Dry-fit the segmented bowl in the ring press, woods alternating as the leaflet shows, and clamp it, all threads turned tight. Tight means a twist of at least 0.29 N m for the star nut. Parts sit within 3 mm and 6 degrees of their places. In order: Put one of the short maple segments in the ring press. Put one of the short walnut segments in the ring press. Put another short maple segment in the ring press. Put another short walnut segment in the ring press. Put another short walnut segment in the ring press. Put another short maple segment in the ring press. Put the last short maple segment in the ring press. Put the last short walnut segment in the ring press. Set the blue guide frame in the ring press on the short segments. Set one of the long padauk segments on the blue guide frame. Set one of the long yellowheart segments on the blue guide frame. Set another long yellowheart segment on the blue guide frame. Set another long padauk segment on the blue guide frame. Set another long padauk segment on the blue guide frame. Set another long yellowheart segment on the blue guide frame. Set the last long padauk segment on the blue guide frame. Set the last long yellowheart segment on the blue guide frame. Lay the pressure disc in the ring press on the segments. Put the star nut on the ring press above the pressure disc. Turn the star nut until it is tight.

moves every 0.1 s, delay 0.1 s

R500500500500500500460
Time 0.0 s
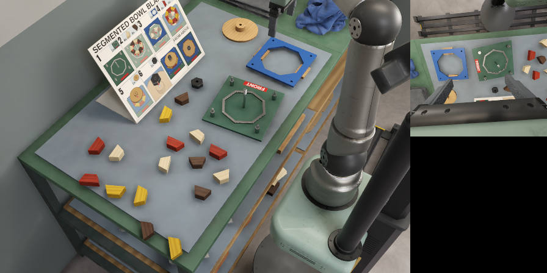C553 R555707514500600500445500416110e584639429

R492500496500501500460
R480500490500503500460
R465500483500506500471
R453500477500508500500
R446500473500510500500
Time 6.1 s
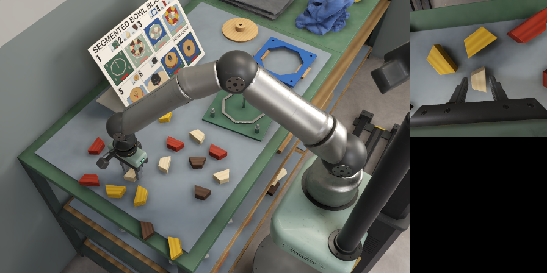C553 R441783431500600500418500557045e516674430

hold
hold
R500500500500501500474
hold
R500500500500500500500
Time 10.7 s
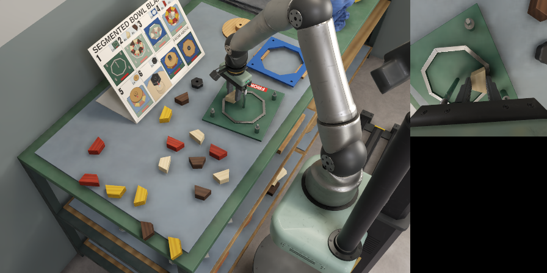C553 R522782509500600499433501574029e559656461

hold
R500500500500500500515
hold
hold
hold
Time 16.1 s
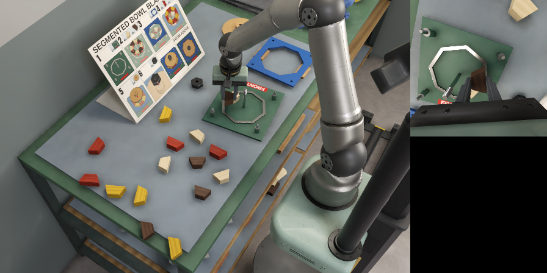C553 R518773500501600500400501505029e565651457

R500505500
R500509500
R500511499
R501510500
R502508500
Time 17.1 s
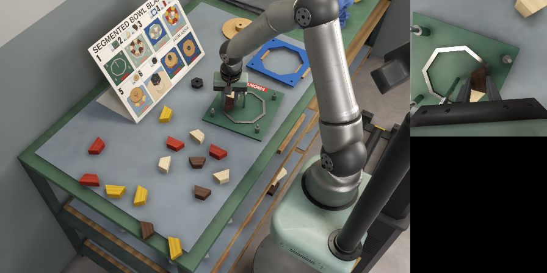C553 R518780500501600500400501505029e562654460

R499503500
hold
R500501500
hold
hold
R500500500500500500515
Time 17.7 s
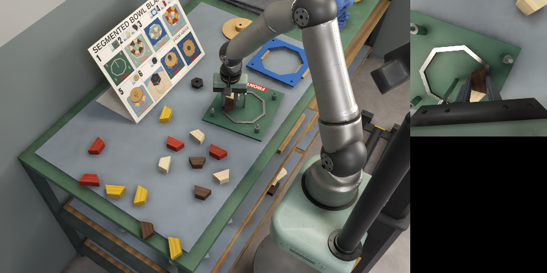C553 R518782501501600500400501505029e562655461

hold
hold
hold
R500498500
R500490500
R498480498500497500500
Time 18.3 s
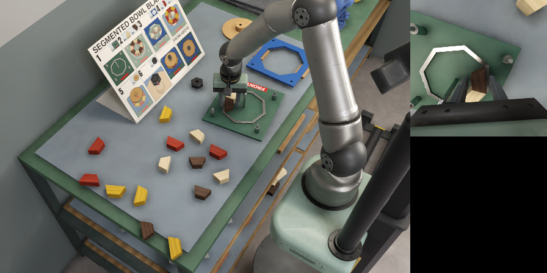C553 R518781501501600500400501505044e562655461

R490472488500489500500
R481470477500482500500
R474478468500476500500
R469489462500473500500
R465498459499471500500
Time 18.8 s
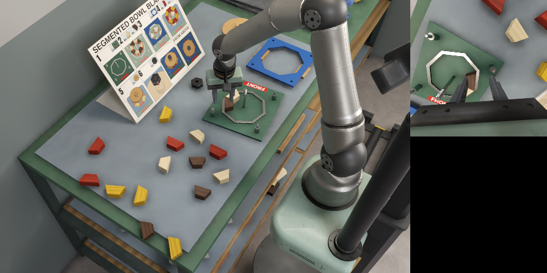C553 R511769492500600500402500480044e564649452

R466503458499471500500e488503500
R469511462500474500500
R473518467500478501500
R481521478500484501500
R492519490500491500500
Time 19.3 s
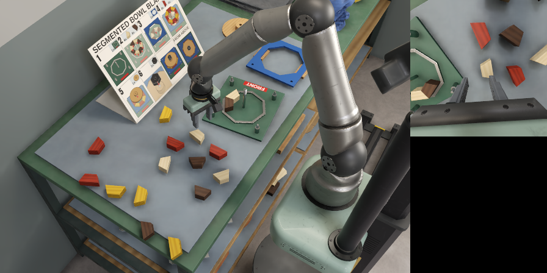C553 R494772470500600500424500435044e556651451

R498512497
hold
hold
hold
R500506500
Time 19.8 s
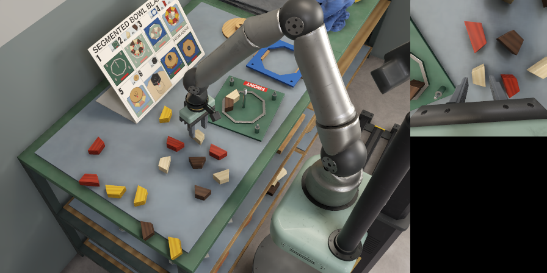C553 R491778468500600500429500429044e553654453

R500511500
R500513500
R500511500
R500508501
R500506501
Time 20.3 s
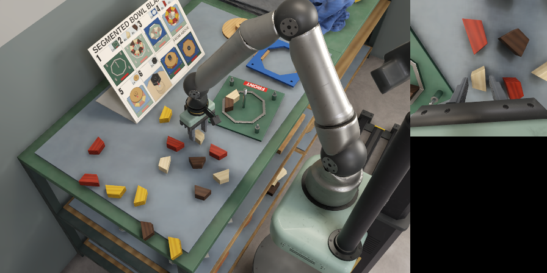C553 R491783468500600500429500429044e549656455

hold
hold
hold
R500500500499500500474
hold
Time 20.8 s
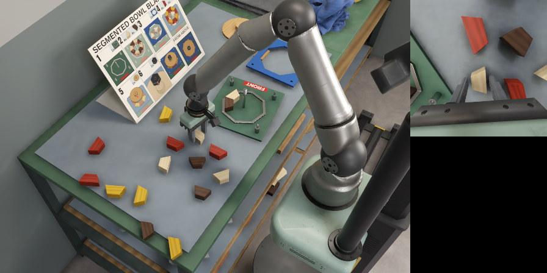C553 R491784468500600500429500429041e549657455

hold
hold
R500493500
R501480500
R508468506501501500500
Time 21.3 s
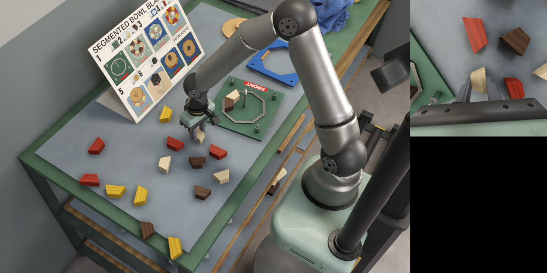C553 R492780468500600499429500429029e551655454

R519460515
R531465524500502500500
R542480531500502500500
R547494535500502500500
R547504536500502500500e523498507
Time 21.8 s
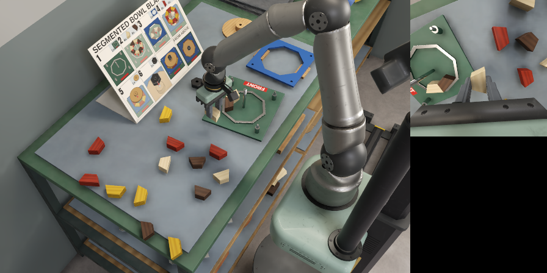C553 R507766480500600500427500431029e565647448

R538512529500502499500
R524518518
R511517508
hold
hold
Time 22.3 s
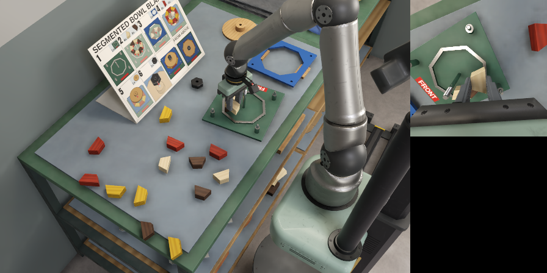C553 R521773491500600500426500433029e571648454

hold
hold
R500503500501500501500
R500506500501501502500
R500509500
R501511500
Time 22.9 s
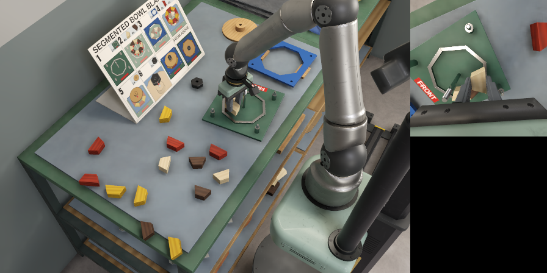C553 R521774491499600501425500433029e571649454

R501511500
R501509501
R501506501
R500504501
R500504501
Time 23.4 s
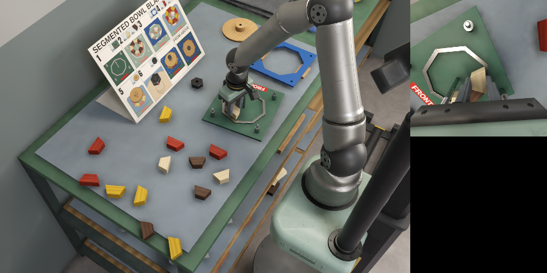C553 R522779491499600501425500434029e569651457

R500505501
R500504500
R499503499
hold
hold
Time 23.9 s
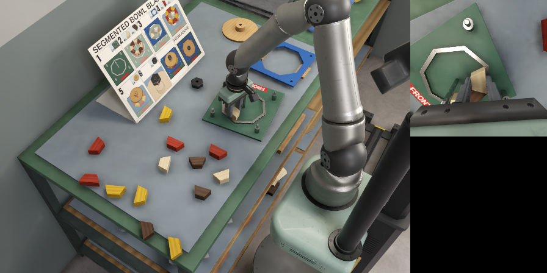C553 R522781491499600501425500434029e568651459

R500501500
hold
R500501500500500500515
hold
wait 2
R500498500
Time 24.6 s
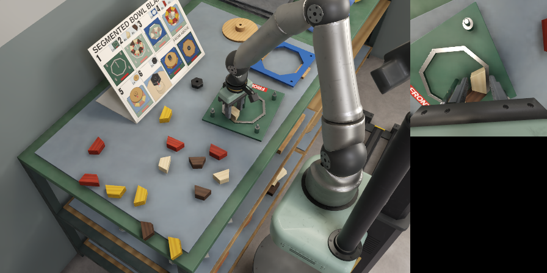C553 R522782491499600501425500434044e568652459

R499488499
R498477496501501500500
R490471484501502499500
R481472469501504499500
R473481458502505499500
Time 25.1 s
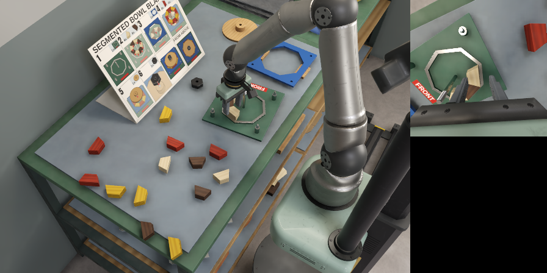C553 R518772486499600502424501435044e570648452

R471491453502506498500
R470498451502507498500
R470500451502507499500e483501488
R470500451503507499500e482502490
R469500452503507498500e479504489
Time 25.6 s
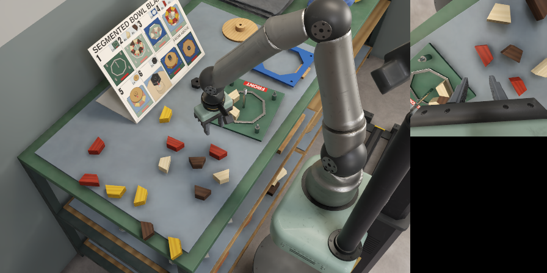C553 R503768460503600507416506445044e563645439

R469500450503507498500
R470500451503508499500
R470500451503508499500
R469500451503508499500
R469500452503508499500
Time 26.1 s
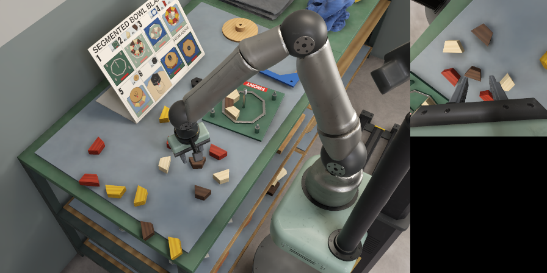C553 R484768430508599513409512460044e547649431

R470500451503507500500
R470501451503507500500
R470502451503507499500e468518483
R470504451502507499500e468521482
R470506452502506500500e469523478
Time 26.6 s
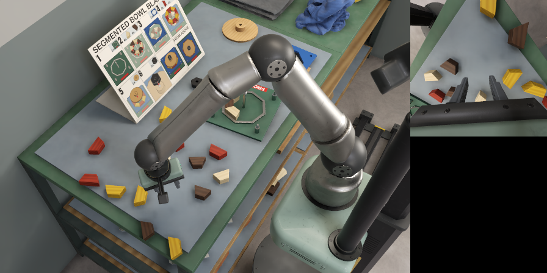C553 R470768406511598518405516473044e533656422

R471511453503505500500e469526475
R474516457503504500500
R482519470501503500500
R490519485500502501500
R496512495500501501500
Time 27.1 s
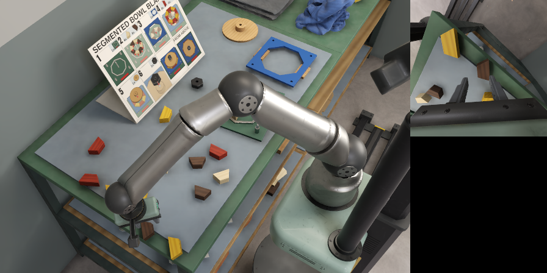C553 R457776384513597520403517481044e517670410

R499504498
hold
hold
R500506501
R500511501500500499500
R500513501
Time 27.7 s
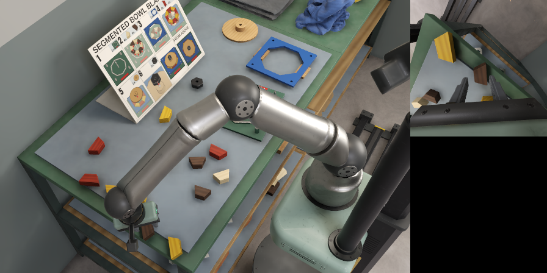C553 R456780384513597520403517482044e514673408

R500511500
R500508500
R500505500
R500503500
R500501500
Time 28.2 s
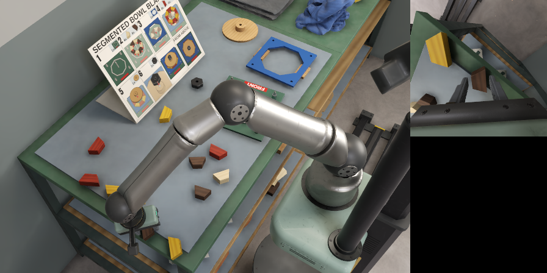C553 R456784384514597520403518482044e513675408

hold
hold
R500500500500499500474
hold
R500500500500500500500
hold
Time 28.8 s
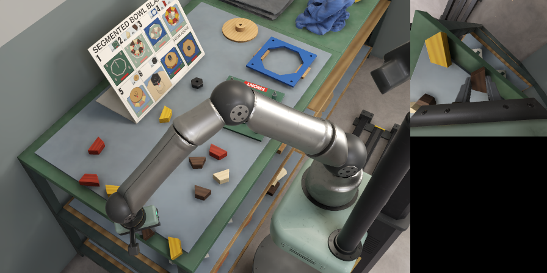C553 R456784384514597521403517481029e513675408

R500493500
R501482501499499500500
R506471509498495500500
R515465521498491499500
R524468532497489499500e531469527
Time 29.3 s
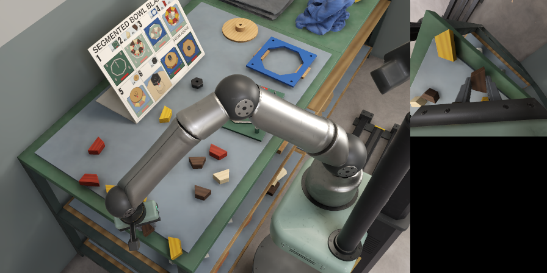C553 R458775387512597519404517476029e520667412

R530477540496487498500
R533486546496485498500
R534492546496484498500
R535496546496483499500
R534498547495482499500
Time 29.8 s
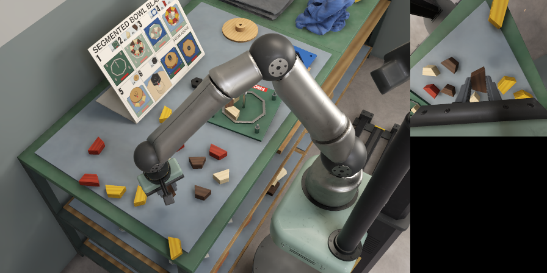C553 R475766410510598515415516450029e539652426

R535499547495482499500
R534500547496481499500e533487518
R535500547496480499500
R535500547496481499500
R534500546496481500500
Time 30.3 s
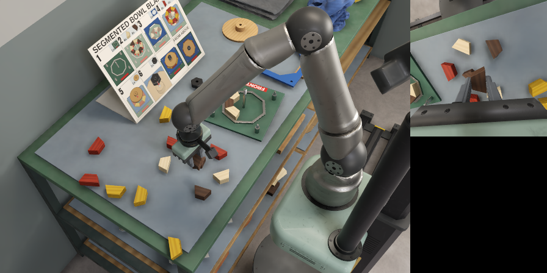C553 R494766436506599509439511422029e558645435

R534500547496481500500
R535500547497481500500
R535500547497482501500
R535501547497483501500
R534503547498483501500
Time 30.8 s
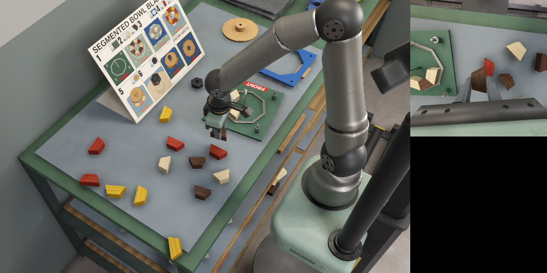C553 R511766459503600504466505406029e570643438

R534505546498485501500
R533508545498487501500e516505522
R527511537499490500500e513507524
R517515523500493500500
R508514511500496500500
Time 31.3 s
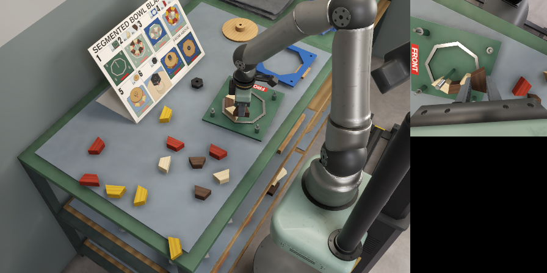C553 R529770485500600500493500400029e579645450

R503507504
hold
hold
hold
R501502500
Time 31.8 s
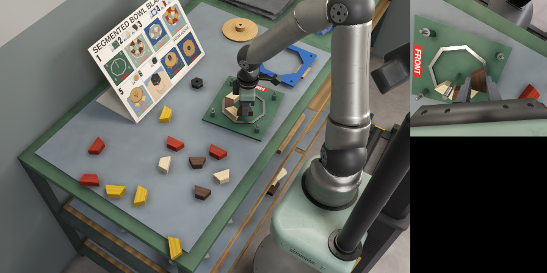C553 R530773487500600500495500400029e579646452

R501505500499501500500
R500509500
R500511500
R500510501
R500508502
